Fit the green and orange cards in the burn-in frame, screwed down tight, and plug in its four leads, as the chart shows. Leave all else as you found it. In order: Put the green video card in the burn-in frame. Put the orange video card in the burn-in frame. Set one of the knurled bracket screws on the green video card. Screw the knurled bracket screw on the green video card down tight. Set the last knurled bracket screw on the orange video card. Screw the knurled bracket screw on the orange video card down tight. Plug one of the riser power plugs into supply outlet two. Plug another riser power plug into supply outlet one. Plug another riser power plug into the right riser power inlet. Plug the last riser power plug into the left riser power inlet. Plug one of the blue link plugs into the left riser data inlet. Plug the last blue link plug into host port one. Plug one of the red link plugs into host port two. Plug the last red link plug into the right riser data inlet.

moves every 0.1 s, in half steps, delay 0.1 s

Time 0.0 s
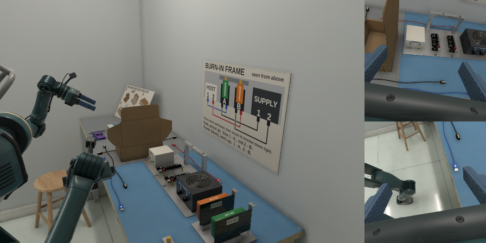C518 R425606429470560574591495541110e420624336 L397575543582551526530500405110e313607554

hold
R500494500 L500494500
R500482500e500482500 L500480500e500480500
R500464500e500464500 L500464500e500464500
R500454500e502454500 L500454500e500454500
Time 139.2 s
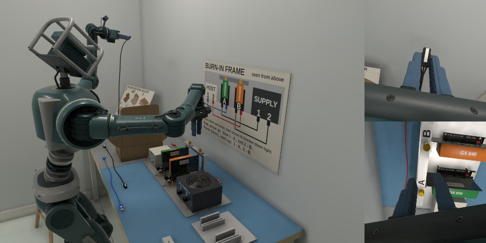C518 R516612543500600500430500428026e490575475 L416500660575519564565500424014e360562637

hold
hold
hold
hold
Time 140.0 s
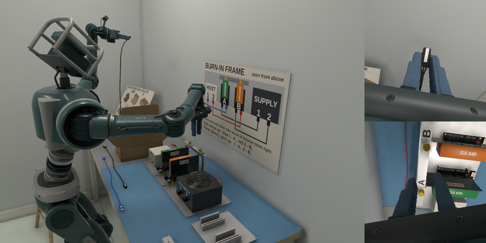C518 R516612543500600500430500428026e490575475 L416500660575519564565500424014e360562637

hold
hold
hold
hold
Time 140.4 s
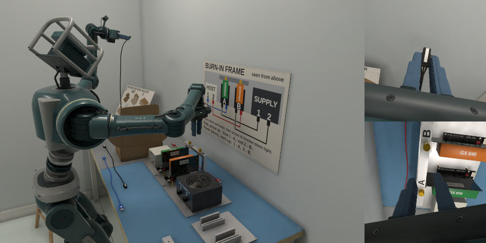C518 R516612543500600500430500428026e490575475 L416500660575519564565500424014e360562637

hold
hold
hold
hold
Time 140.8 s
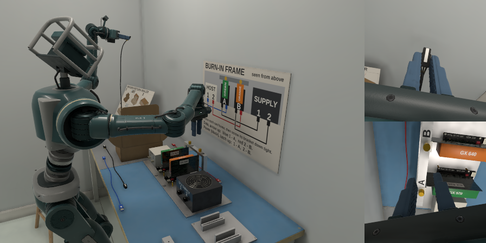C518 R516612543500600500430500428026e490575475 L416500660575519564565500424014e360562637

hold
hold
hold
hold
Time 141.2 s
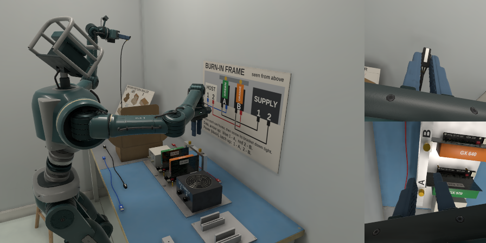C518 R516612543500600500430500428026e490575475 L416500660575519564565500424014e360562637

hold
hold
hold
hold
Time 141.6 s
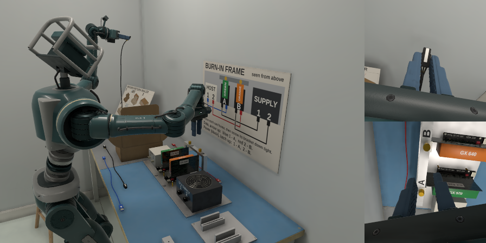C518 R516612543500600500430500428026e490575475 L416500660575519564565500424014e360562637

hold
hold
hold
hold
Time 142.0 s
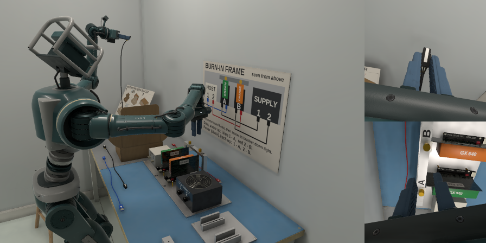C518 R516612543500600500430500428026e490575475 L416500660575519564565500424014e360562637

hold
hold
hold
R500470500e500472500 Le502500500
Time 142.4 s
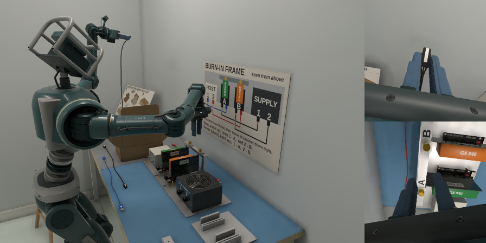C518 R516612543500600500430500428026e490575475 L416500660575519564565500424014e360562637

R500442500e498446500
R500428500e496432502
R500436500e495438507
R500460500e494458501
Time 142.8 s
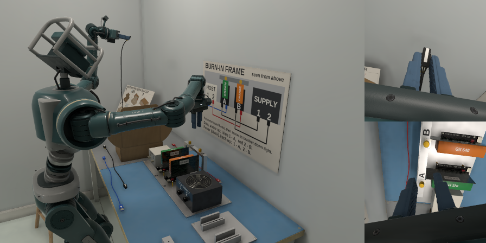C518 R516598543500600500430500428026e489562475 L416500660575519564565500424014e360562637

R500488500e498490502
hold
hold
hold
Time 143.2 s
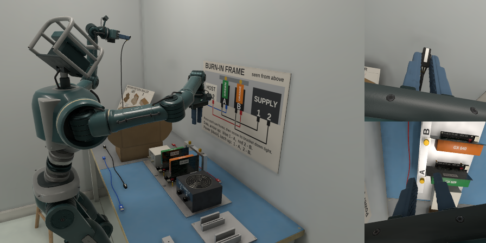C518 R516597543500600500430500428026e489561475 L416500660575519564565500424014e360562637

hold
hold
B499499500
B498496502
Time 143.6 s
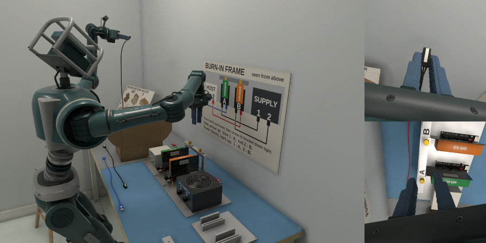C518 R516597543500600500430500428026e489561475 L416501660575519564565500424014e360562637

B495493504
B492489505
B489485506
B487481508
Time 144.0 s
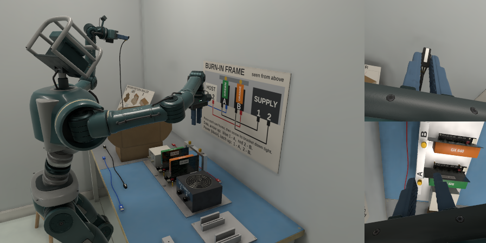C518 R515597539500600500431500427026e489561472 L413501654574519565566500425014e358562631

B485478510
B483475512
B481472513
B479469514
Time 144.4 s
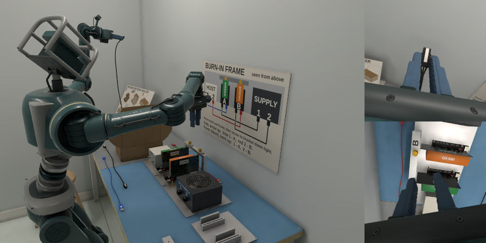C518 R513597531500600500434500425026e490561462 L408501643572519567568500427014e352562618

B477467515
B476466515
B475464516
B475463517
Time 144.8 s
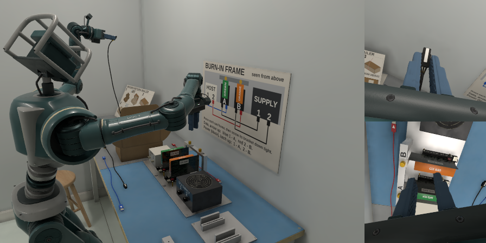C518 R510597520500600500437500422026e490561450 L400500626568519570572500430014e346562598

B474461518
B474461517
B473461517
B474462517
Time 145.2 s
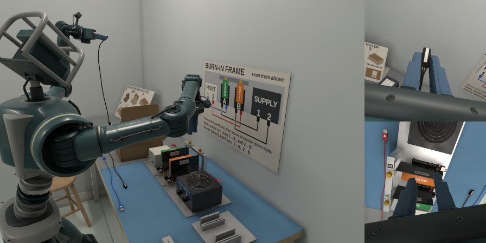C518 R508597504500600500442500418026e492561435 L392500604564519574576500435014e340562576

B475463517
B476464517
B476465516
B477468515
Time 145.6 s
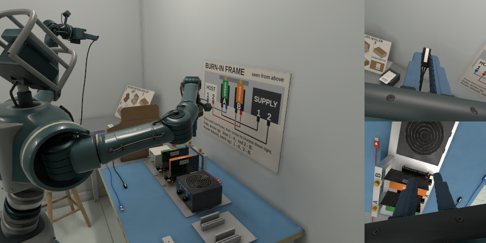C518 R507597494500600500446500416026e495561422 L387500588561519577579500438014e336562555

B479470514
B481473512
B483475511
B485478510
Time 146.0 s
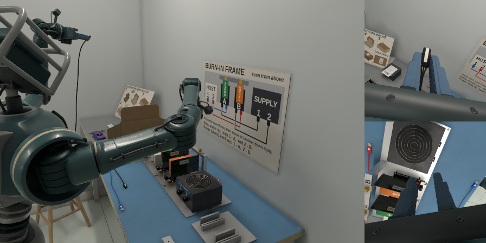C518 R507597484500600500449500414026e497561412 L382500574558519579581500441014e333562539

B488482508
B490486506
B492489505
B495493504
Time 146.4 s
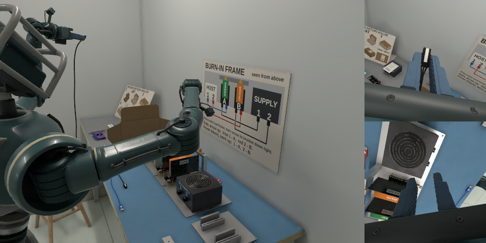C518 R507597479500600500451500413026e498561407 L381500566556519581582500443014e332562530

hold
hold
hold
hold
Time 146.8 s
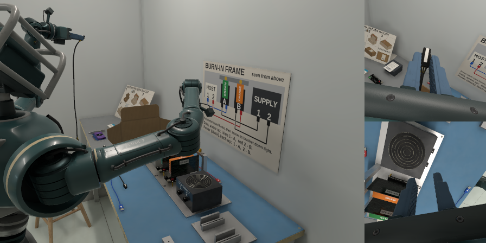C518 R507597479500600500451500413026e499561406 L380501565556519581582500443014e332562529

hold
hold
hold
hold
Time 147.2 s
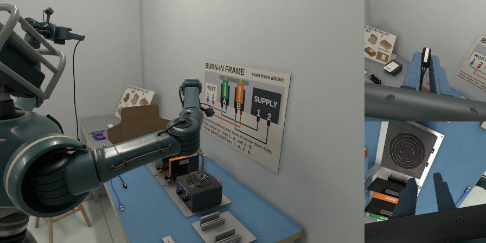C518 R507597478500600500451500413026e499561406 L380500565556519581582500443014e332562529

hold
hold
hold
hold
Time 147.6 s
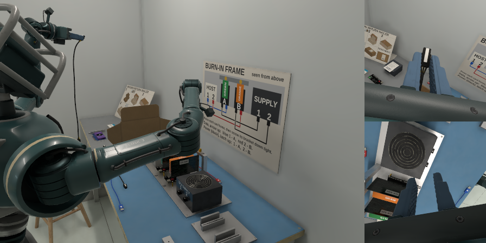C518 R507597478500600500451500413026e499561406 L380500565556519581582500443014e332562529

hold
hold
hold
hold
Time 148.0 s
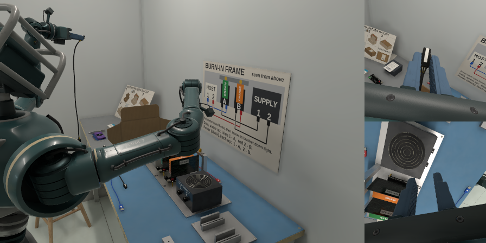C518 R507597478500600500451500413026e499561406 L380500565556519581582500443014e332562529

hold
hold
hold
hold
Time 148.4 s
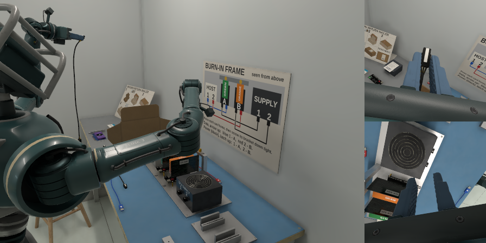C518 R507597478500600500451500413026e499561406 L380500565556519581582500443014e332562529

hold
hold
hold
hold
L511504495500508500500
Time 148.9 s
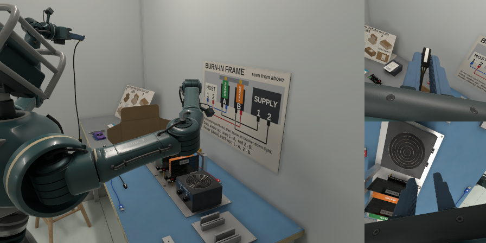C518 R507597478500600500451500413026e499561406 L380500565556519581582500443014e332562529

L525510487500518500500
L540516482502526498500
L550520476502534498500
L553522472502538498500
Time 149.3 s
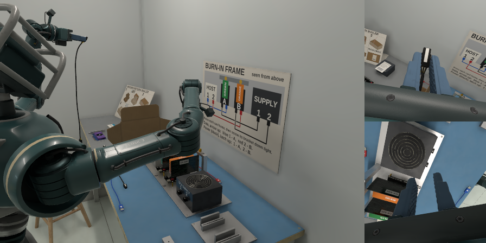C518 R507597478500600500451500413026e499561406 L387503562567518572573500432014e332567529

L553520470502538498500
L553520472502538498500
L553520472502538498500
L554520476500538498500
